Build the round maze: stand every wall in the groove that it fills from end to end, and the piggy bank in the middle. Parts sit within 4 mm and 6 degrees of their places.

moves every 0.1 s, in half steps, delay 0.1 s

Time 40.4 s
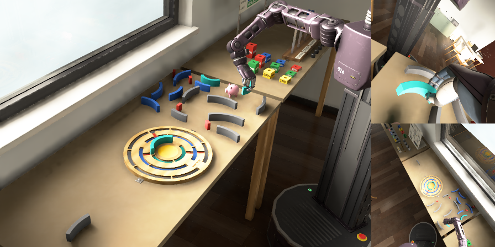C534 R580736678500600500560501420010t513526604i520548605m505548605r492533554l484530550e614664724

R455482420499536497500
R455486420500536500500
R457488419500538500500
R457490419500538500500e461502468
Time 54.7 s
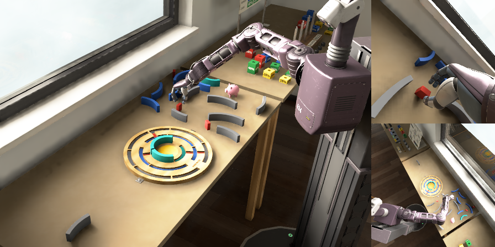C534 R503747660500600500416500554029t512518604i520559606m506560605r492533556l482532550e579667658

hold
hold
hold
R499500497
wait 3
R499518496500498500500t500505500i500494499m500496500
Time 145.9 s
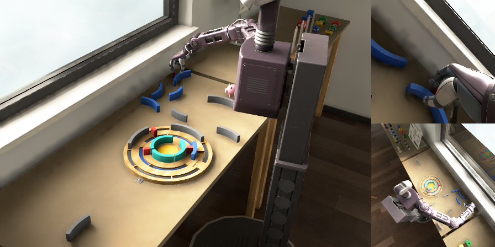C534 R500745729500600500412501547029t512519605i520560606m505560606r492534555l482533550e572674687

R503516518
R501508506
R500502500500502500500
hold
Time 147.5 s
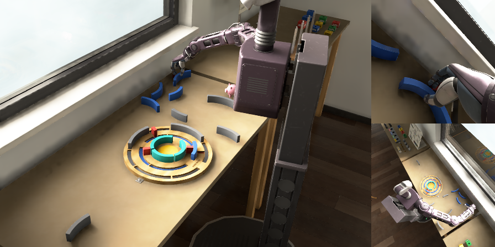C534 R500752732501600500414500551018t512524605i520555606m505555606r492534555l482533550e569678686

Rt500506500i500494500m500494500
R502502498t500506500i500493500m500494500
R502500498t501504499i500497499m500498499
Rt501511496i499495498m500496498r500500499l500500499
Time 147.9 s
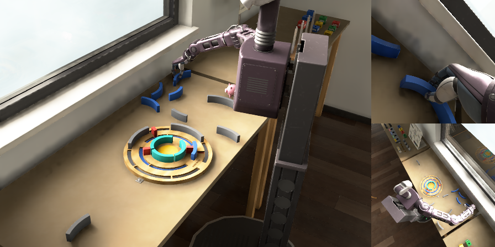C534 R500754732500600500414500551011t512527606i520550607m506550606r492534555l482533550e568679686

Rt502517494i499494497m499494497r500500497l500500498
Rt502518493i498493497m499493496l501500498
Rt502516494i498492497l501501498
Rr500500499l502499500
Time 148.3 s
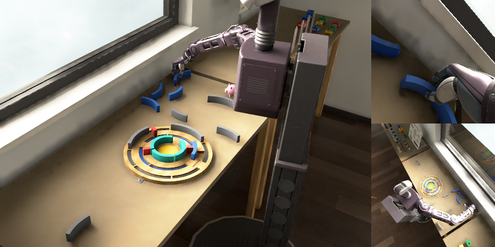C534 R500754732501600500414500551009t512529605i520550606m505550605r492534553l483533548e568679686

hold
hold
Rl501499501
Rl501499501
Rl501499501
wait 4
R499496496500500502500
R499492496
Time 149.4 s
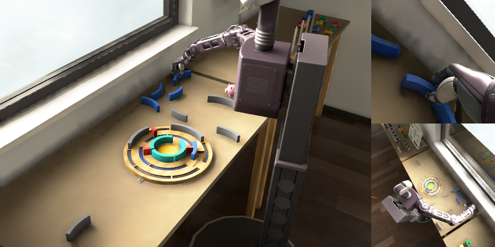C534 R500754732500600500414500551009t512529605i519550606m505550605r492534552l484530549e568679686

R499486496
R499478496
R502460498
R502446498
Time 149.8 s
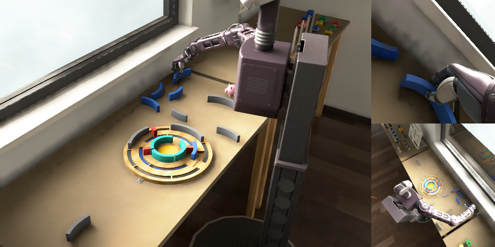C534 R499749732500600500414500551009t512529605i519550606m505550605r492534552l484530549e570677687

R502458498
hold
hold
hold
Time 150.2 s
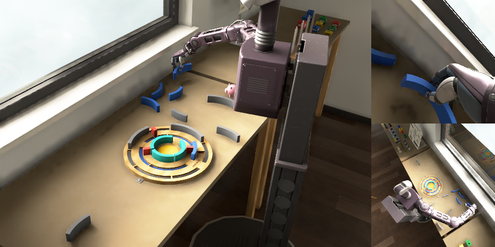C534 R500744732500600500414500551009t512529605i519550606m505550605r492534552l484530549e572674687

hold
R500468478500494500500
R500444455500486500500
R501448427500476500500
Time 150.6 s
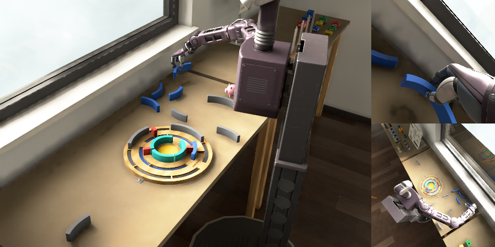C534 R499739728500600500412499547009t512529605i519550606m505550605r492534552l484530549e576671688

R501474404500466500500
R498488392498462500500
R497492387498460500500
R497492387498458500500
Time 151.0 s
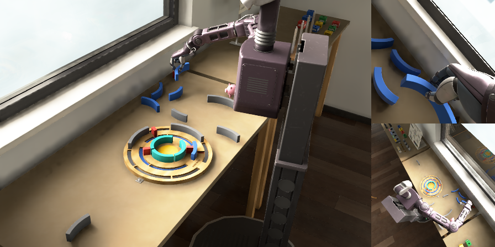C534 R499735708499600500403499523009t512529605i519550606m505550605r492534552l484530549e583668688

R499492386500458500500
R499492386500460500500
R499494386498460500500
R497494387498458500500
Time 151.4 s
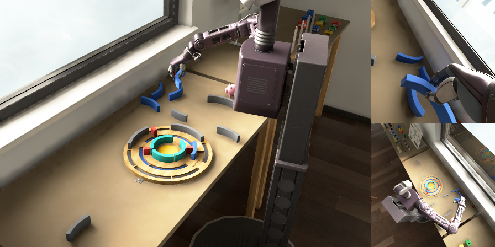C534 R499734685499600500400499495009t512529605i519550606m505550605r492534552l484530549e585667688

R497494387498458500500e484500503
R498496389498460500500
R498496389500460500500
R499498386500460498500
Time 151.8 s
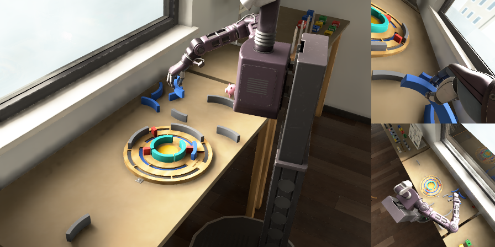C534 R498733662499600500406499465009t512529605i519550606m505550605r492534552l484530549e581668688

R500498388500460498500
R498498389498460500500
R498498389498460500500
R498500389500460500500
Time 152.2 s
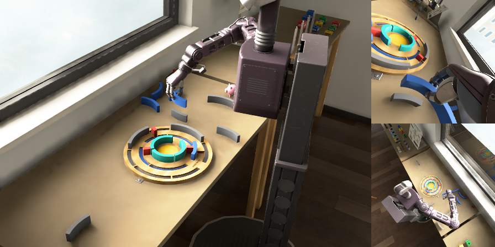C534 R498732639499600499420499440009t512529605i519550606m505550605r492534552l484530549e570672688

R498500389500460500500
R499502386498460500500e421522478
R500502388500460500500
R500502390500460500500
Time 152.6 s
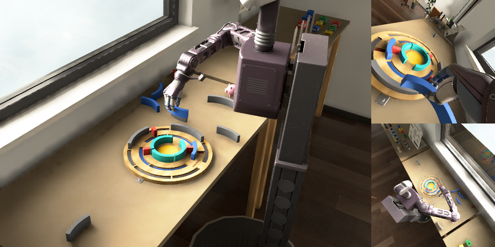C534 R497733616499600499440499420009t512529605i519550606m505550605r492534552l484530549e554677684

R500504388500460500500
R500506388498460498500
R498506389500460500500
R498504391500462500500
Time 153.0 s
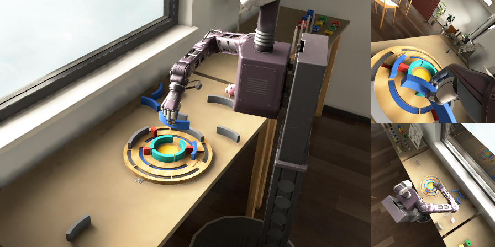C534 R497734593500600499466499406009t512529605i519550606m505550605r492534552l484530549e535683673

R500504388500460500500e415512424
R500506388498460500500e420510417
R500508390498460500500
R500508392500462500500
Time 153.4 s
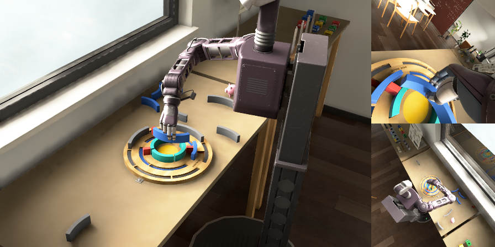C534 R496736570501600499494499400009t512529605i519550606m505550605r492534552l484530549e518686656

R499506398500464500500
R500504423500472500500
R501504449498482500500
R501502473498492502500
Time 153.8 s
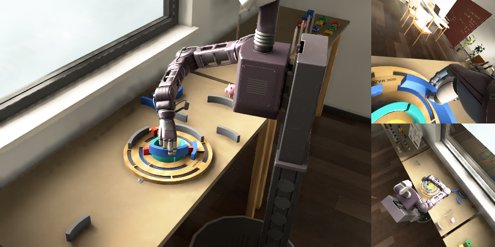C534 R496737553502600499515499401009t512529605i519550606m505550605r492534552l484530549e510688639

R500502490
hold
R502500498500500500500
hold
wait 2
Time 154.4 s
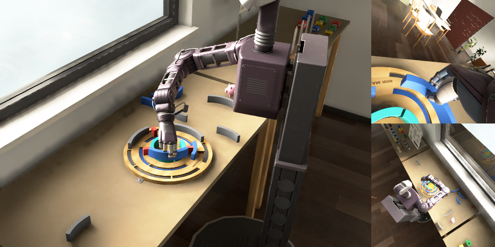C534 R496737552501600499517498401009t512529605i519550606m505550605r492534552l484530549e509688638

hold
hold
R502500502
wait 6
R502514500
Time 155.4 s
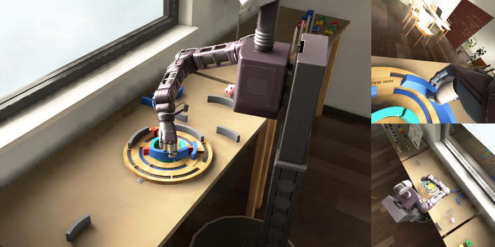C534 R496737553501600499516498401009t512529605i519550606m505550605r492534552l484530549e509688638

R502530500502498500500
R502546500
R502552498
R502542498500500502500
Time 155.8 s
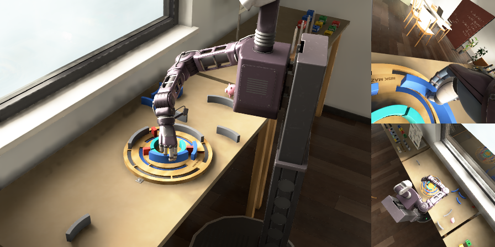C534 R496744553501600499517499402009t512529605i519550606m505550605r492534552l484530549e511693637

R500526500
R500518500
R502516498
R502510498
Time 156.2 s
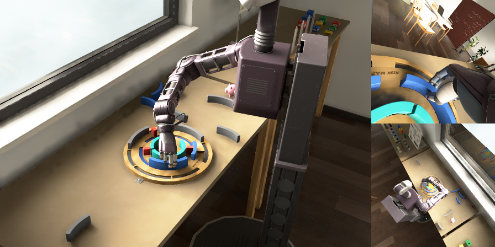C534 R496750553501600499517499401009t512529605i519550606m505550605r492534552l484530549e512695637

R502504498
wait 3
R500502500t501508498i499496499m500496499l500499500
Rt499500500i500499500m500499500l500501500
Rt500498500i500502500m500502500l500501500
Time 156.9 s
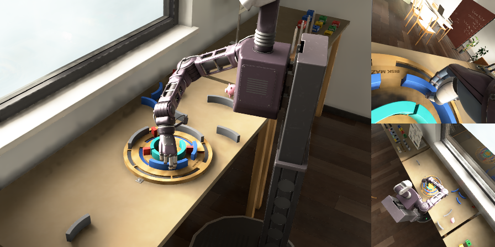C534 R496751553500600499517499402010t512528605i519550606m505550605r492534552l484530549e512696636

R502496498t500496500i500504500m500504500
R502472498t500491499i500510499m500510499r500500501e491480504
R500450502m500508500r500500502l499501501e488468510
R499458516500506500500t500495500i500505500l499501500e496472523
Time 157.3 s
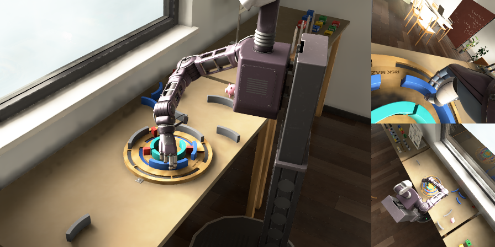C534 R496748553500600499517499402023t512522604i519557605m505557605r492534553l484531549e511692637

R496480533500514500500m500501500r500500502l499501500
R493492560500524500500t501500500l500501501
R489492585500534500500
R490490598500538500500i501499500
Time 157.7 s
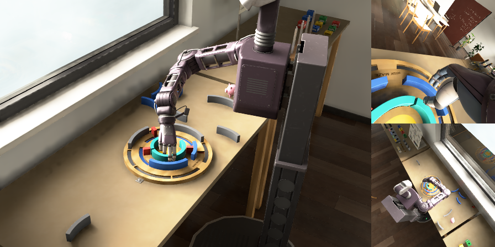C534 R495743562500600499505499400029t512519604i519560606m505560605r492534555l482532550e516690649

R490490599500540500500
R490492598500538500500
R489494596500538500500
R487494596500538500500
